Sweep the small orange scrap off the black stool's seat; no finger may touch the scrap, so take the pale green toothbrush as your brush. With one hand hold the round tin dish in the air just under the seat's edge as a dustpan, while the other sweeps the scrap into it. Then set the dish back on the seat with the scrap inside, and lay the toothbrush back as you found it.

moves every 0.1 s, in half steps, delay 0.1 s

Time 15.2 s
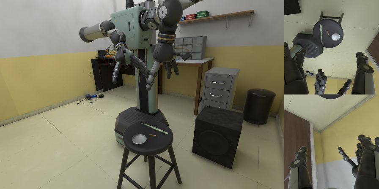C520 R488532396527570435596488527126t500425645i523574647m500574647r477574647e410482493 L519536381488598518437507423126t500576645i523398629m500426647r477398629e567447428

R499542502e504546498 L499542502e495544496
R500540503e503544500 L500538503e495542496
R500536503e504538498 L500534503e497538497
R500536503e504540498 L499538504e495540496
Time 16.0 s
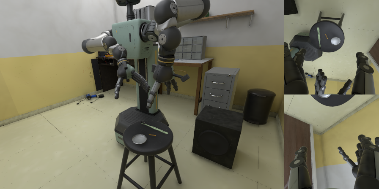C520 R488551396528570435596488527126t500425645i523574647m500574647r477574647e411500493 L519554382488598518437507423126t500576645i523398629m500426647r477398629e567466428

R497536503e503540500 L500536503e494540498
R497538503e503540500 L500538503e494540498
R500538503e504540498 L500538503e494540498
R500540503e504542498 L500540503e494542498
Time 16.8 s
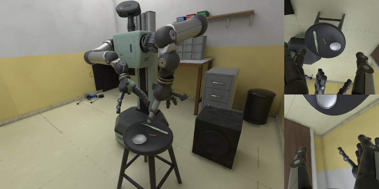C520 R488570396527571435596488527126t500425645i523574647m500574647r477574647e410519493 L519573381488598518437507423126t500576645i523398629m500426647r477398629e567484428

R499528502e504534498 L500526503e496536499
R499522502e504528498 L500520503e494528498
R500514503e504518498 L499514502e495518496
R500508503e503510500 L500510503
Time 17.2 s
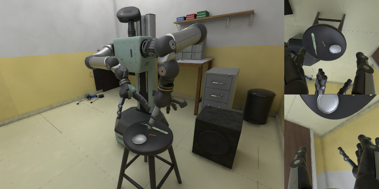C520 R488575396527570435596488527126t500425645i523574647m500574647r477574647e410525492 L519578382488598518437507423126t500576645i523398629m500426647r477398629e567490428

hold
hold
hold
R500500503 L499500502
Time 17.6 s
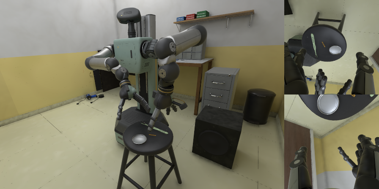C520 R488576396528570435596488527126t500425645i523574647m500574647r477574647e410525492 L519579382488598518437507423126t500576645i523398629m500426647r477398629e567491428

R500510503e504514498 L499510502e494510498
R499526502e504528498 L500524503e494526498
R499534502e503536500 L502532501e497536497
R500526503e503530500 L502528501e497530497
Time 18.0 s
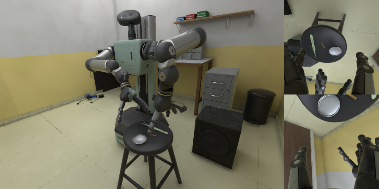C520 R488581396527571435596488527126t500425645i523574647m500574647r477574647e410530492 L519584381488598518437507423126t500576645i523398629m500426647r477398629e567496428

R500512503e503516500 L500514503e498518499
Le494502498
hold
hold
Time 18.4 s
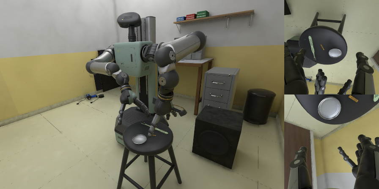C520 R488583396527570435596488527126t500425645i523574647m500574647r477574647e410532492 L519586382488598518437507423126t500576645i523398629m500426647r477398629e567497428

hold
R500524500t500502500i500497500m500497500r500497500 Lt500497500m500503500
R500548500t500503500i500499500m500499500r500499500 Lt500494500m500506500
R500562503t500507502i500497501m500497501r500497501 Lt500491500m500509500
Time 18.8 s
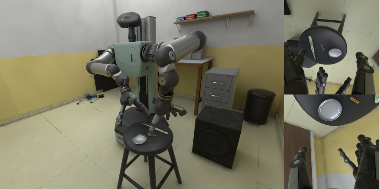C520 R488588396527571435596488527126t500427645i523572647m500572647r477572647e411535493 L519586382488598518437507423125t500572645i523398629m500430647r477398629e567497428

R500564503t500500499i500499500m500499500r500499500 Lt500490500m500510500
R499552502t500501500i500499500m500499500r500499500 Lt500490500m500510500
R500534500t500509502i500495501m500495501r500495501 Lt500492500m500510500
R500518503t500500499i500500499m500500499r500500499 Lt500494500m500511500
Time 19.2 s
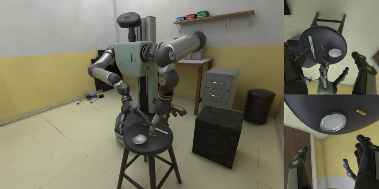C520 R488600395527571435596488527122t500430646i523570647m500570647r477570647e412541494 L519586382488598518437507423101t500561646i523398629m500442647r477398629e567497428

R500504503t500502500i500499500m500499500r500499500 Lt500494500m500511500
Rt500509502i500496501m500496501r500496501 Lt500494499m500511499
Rt500498499i500500499m500500499r500500499 Lt500493499m500511494
Ri500501499m500501499r500501499 Lt500492499m500511489
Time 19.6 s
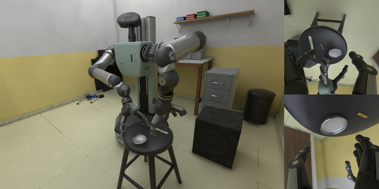C520 R488601396527571435596488527113t500435647i523567648m500567648r477567648e412541494 L519586382488598518437507423079t500554645i523398629m500457645r477398629e567497428

Lt500492500m500510487
Lt500491496m500510489
Lt500490493m500510494
Lt500491490m500510498
